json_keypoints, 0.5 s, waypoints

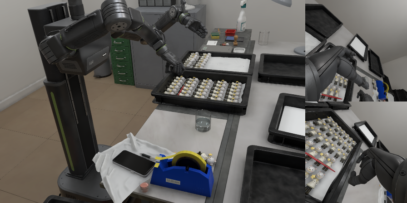R 478 86 151, 0 -4 -100, 100 -3 0, 17, tips 14 18 90, 14 59 91, 5 36 63, -8 33 56, -18 33 50. L 538 253 326, 26 -95 -19, -89 -31 33, 81, tips 13 10 103, 18 -89 104, 3 -89 105, -11 -90 102, -24 -88 86. Camera 835 -1004 647, -35 80 -48, 93 37 -6
{"right": {"points": [478.1, 91.0, 270.9, 459.2, 86.9, 151.1, 496.0, 85.9, 150.9], "thumb": [14.1, 18.1, 90.4], "index": [14.2, 58.6, 91.4], "middle": [4.8, 36.4, 62.8], "ring": [-8.5, 33.2, 55.8], "little": [-17.7, 32.6, 50.2]}, "left": {"points": [506.1, 366.7, 349.3, 493.0, 237.4, 343.1, 582.5, 269.1, 309.8], "thumb": [12.6, 10.3, 103.3], "index": [17.8, -89.0, 104.3], "middle": [3.3, -89.5, 105.3], "ring": [-10.6, -90.1, 102.1], "little": [-23.7, -87.9, 85.8]}}

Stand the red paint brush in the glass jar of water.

{"right": {"points": [482.0, 130.6, 221.8, 466.8, 127.1, 101.8, 497.2, 126.3, 101.9], "thumb": [14.6, 22.3, 90.7], "index": [14.3, 54.4, 91.2], "middle": [5.3, 36.3, 62.5], "ring": [-8.5, 34.2, 55.8], "little": [-17.7, 33.1, 50.4]}, "left": {"points": [506.4, 366.6, 349.3, 493.3, 237.3, 342.9, 582.8, 269.0, 309.7]}}
